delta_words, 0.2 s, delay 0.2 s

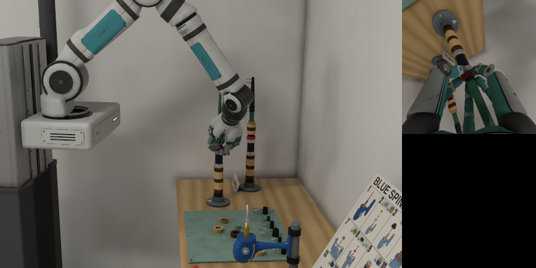R 67 479 1727, -19 75 63, -21 -66 72, 27, tips 0 -23 147, 19 -6 148, 12 16 147, -12 17 148, -21 -7 148. Camera 681, 0 25 97, 100 -1 0

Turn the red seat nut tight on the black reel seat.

R left 1 down 1 away 1 cw 3 close 21t500529483i466511474m480474476r521471473l533511475
